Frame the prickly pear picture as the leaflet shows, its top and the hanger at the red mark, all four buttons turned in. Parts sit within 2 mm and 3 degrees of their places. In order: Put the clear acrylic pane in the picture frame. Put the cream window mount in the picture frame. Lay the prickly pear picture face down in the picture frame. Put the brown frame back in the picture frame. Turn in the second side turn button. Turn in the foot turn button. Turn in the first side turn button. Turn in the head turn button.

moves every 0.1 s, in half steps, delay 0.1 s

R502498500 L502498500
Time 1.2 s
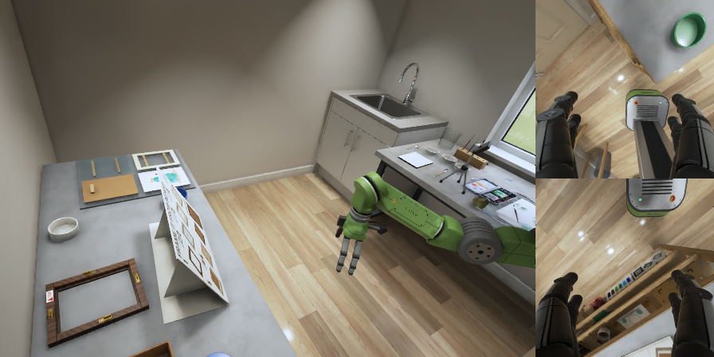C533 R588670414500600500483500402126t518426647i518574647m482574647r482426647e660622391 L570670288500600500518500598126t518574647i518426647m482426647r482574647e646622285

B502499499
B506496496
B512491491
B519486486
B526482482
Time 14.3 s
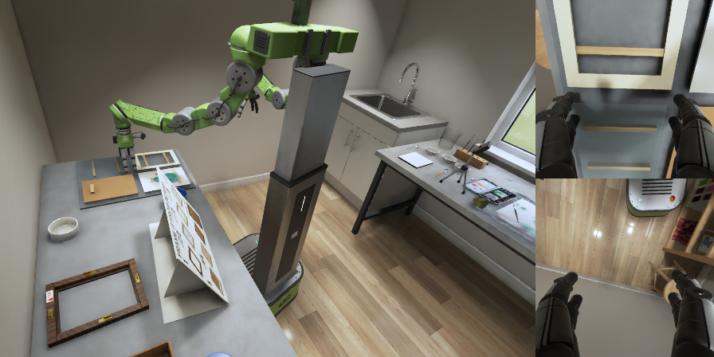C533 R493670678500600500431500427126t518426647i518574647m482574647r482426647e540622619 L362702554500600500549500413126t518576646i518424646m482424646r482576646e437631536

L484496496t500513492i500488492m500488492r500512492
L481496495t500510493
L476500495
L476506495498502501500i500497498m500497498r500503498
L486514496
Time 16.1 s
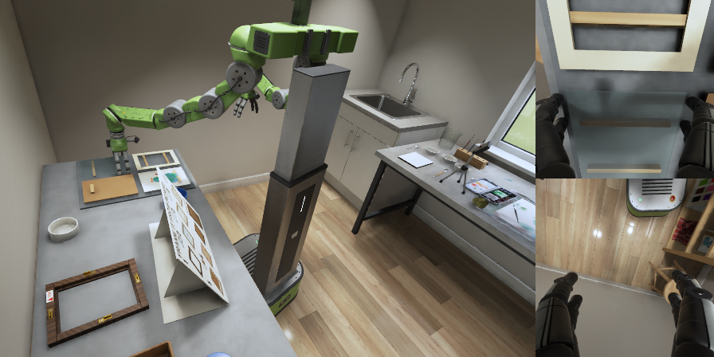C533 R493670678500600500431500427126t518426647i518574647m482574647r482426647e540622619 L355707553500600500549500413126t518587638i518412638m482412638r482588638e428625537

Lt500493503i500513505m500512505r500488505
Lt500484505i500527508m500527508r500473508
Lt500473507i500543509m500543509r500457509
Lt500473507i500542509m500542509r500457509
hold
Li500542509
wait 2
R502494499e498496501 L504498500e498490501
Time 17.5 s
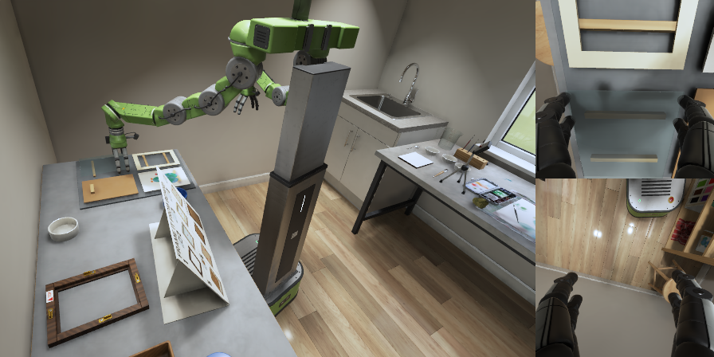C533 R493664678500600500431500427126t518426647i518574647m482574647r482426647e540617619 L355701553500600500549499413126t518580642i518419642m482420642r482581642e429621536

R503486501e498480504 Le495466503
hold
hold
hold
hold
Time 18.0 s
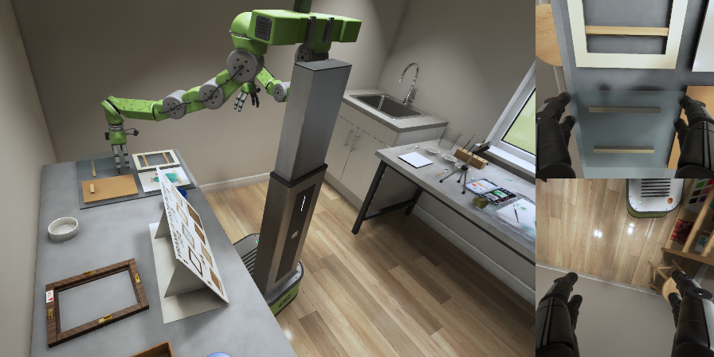C533 R493661679500600500431500428126t518426647i518574647m482574647r482426647e540613619 L355698553500600500549499413126t518580642i518419642m482420642r482581642e428615537

L504470500
L504444500
L503434501
L504442500
L502462499
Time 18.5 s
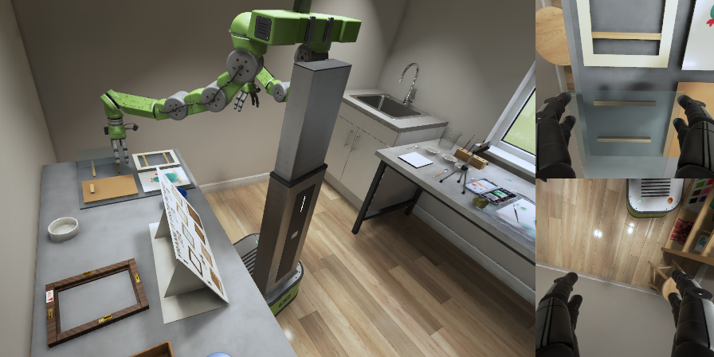C533 R493661678500600500431500427126t518426647i518574647m482574647r482426647e540613619 L355690553500600500549500413126t518580642i518419642m482420642r482581642e430616536

L502484499
hold
hold
B499500501
Lt500473508m500540509 B492505509
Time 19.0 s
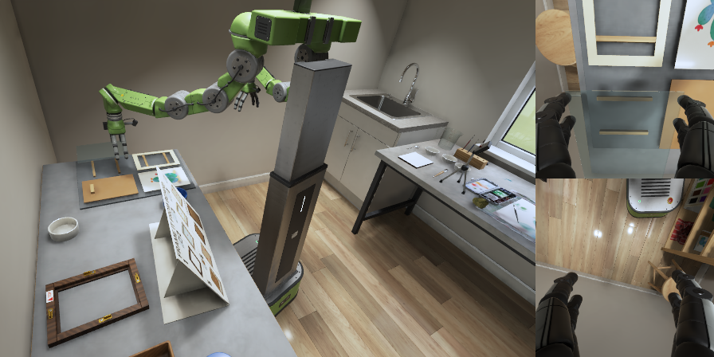C533 R493661679500600500431500427126t518426647i518574647m482574647r482426647e540613619 L355685553500600500549499413126t518580642i518419642m482420642r482581642e430615536

B479512522
B465519535
B457522542
B458522542
B467517533
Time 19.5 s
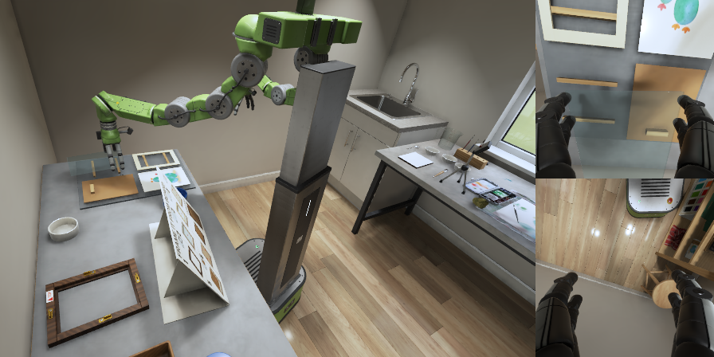C533 R486661662500600499438500422126t518426647i518574647m482574647r482426647e539613605 L359685524500600499556499417126t518580643i518419642m482420642r482581642e437615513

B482510518
hold
hold
L494502517
hold
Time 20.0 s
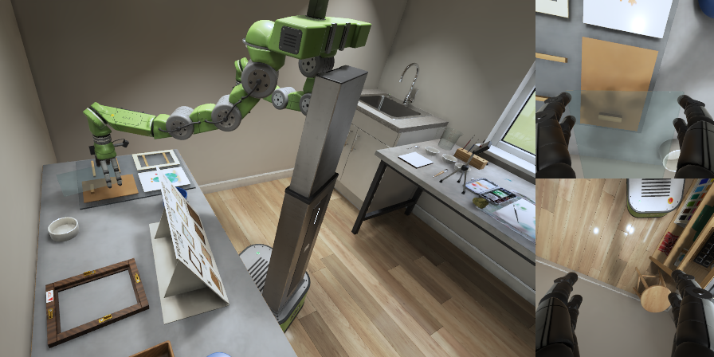C533 R482661648500600500443500418126t518426647i518574647m482574647r482426647e537613596 L365685503500600500561500421126t518580643i518419642m482420642r482581642e441615498

hold
hold
hold
hold
hold
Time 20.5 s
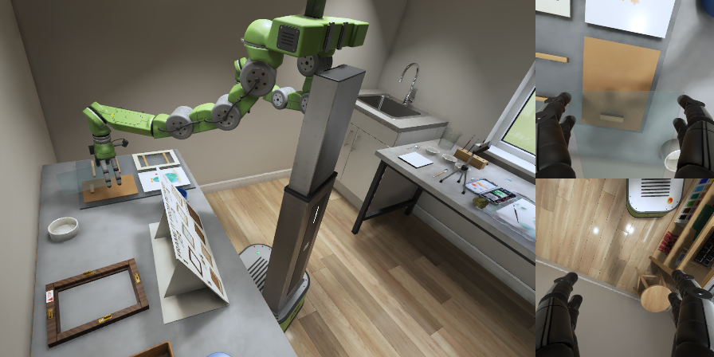C533 R482660646500600500443500418126t518426647i518574647m482574647r482426647e538613595 L365685501500600500561500421126t518580643i518419642m482420642r482581642e442615497

hold
L503498501 E504501
Lm500539509 E524508
E553518
E578527
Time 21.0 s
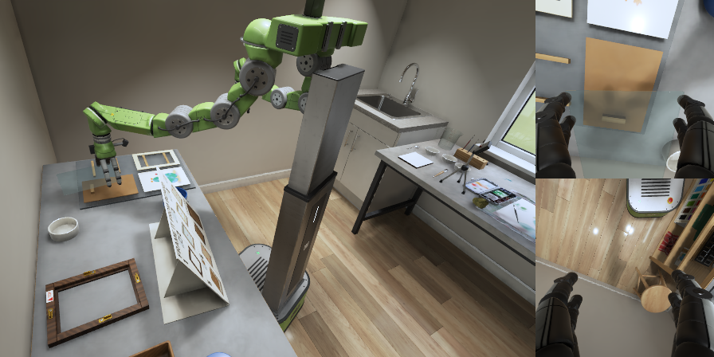C533 R482661648500600500443500418126t518426647i518574647m482574647r482426647e537613596 L364685503501600499561499421126t518580643i518419642m482420642r482581642e441615497

E586529
E569523
hold
hold
hold
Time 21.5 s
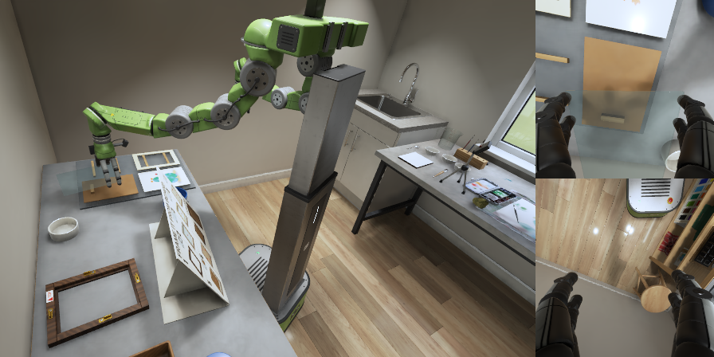C533 R482661648500600500443500418126t518426647i518574647m482574647r482426647e537613596 L364685503500600500561499421126t518580643i518419642m482420642r482581642e441615497

hold
R504498498
hold
hold
E492503
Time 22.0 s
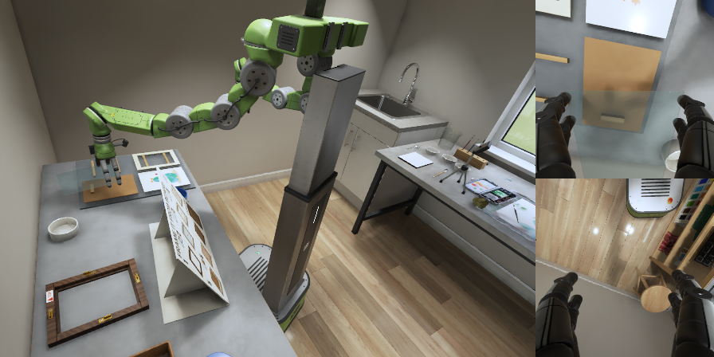C533 R482660647500600500443500418126t518426647i518574647m482574647r482426647e537613596 L365685502500600500561500421126t518580643i518419642m482420642r482581642e441615497

E468511
E438521
E416528
E414528
E436521
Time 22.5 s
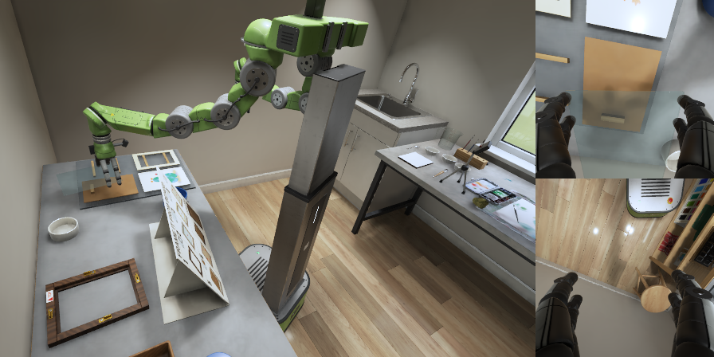C533 R482661647500600500443500418126t518426647i518574647m482574647r482426647e537613596 L365685502500600500561500421126t518580643i518419642m482420642r482581642e441615497

hold
hold
hold
hold
hold
hold
